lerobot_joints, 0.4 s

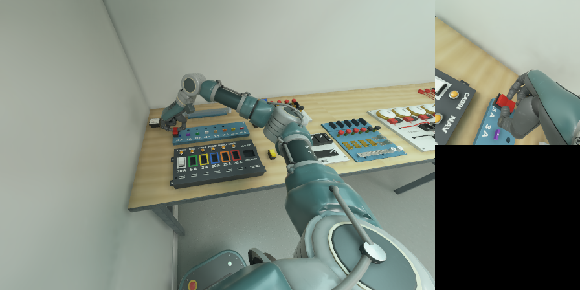R joints 74 36 -68 80 95 -69 -34, 614 -58 83, 1 0 -100, 31 95 0, 6, tips 18 31 107, 18 61 108, 7 44 64, -10 41 57, -22 41 52. Torso joints 597. Base. Camera 125 -36 515, 60 -27 -76, -41 -91 0
{"j1.pos": 74.5, "j2.pos": 35.9, "j3.pos": -67.7, "j4.pos": 79.9, "j5.pos": 94.7, "j6.pos": -68.6, "j7.pos": -34.0, "grip.pos": 6, "thumb_x.pos": 18.3, "thumb_y.pos": 31.1, "thumb_z.pos": 107.0, "index_x.pos": 17.9, "index_y.pos": 60.5, "index_z.pos": 108.2, "middle_x.pos": 6.6, "middle_y.pos": 43.7, "middle_z.pos": 64.3, "ring_x.pos": -9.6, "ring_y.pos": 41.5, "ring_z.pos": 57.2, "little_x.pos": -21.7, "little_y.pos": 41.1, "little_z.pos": 51.7, "t1.pos": 596.7, "forward.pos": 0.0, "left.pos": 0.0, "turn_left.pos": 0.0}

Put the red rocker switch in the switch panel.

{"j1.pos": 69.6, "j2.pos": 53.1, "j3.pos": -64.9, "j4.pos": 97.0, "j5.pos": 99.5, "j6.pos": -68.6, "j7.pos": -35.0, "grip.pos": 0, "thumb_x.pos": 18.3, "thumb_y.pos": 42.1, "thumb_z.pos": 100.9, "index_x.pos": 20.0, "index_y.pos": 48.6, "index_z.pos": 101.9, "middle_x.pos": 6.6, "middle_y.pos": 44.7, "middle_z.pos": 62.4, "ring_x.pos": -10.6, "ring_y.pos": 42.4, "ring_z.pos": 56.3, "little_x.pos": -21.7, "little_y.pos": 42.0, "little_z.pos": 50.8, "t1.pos": 597.0, "forward.pos": 0.0, "left.pos": 0.0, "turn_left.pos": 0.0}
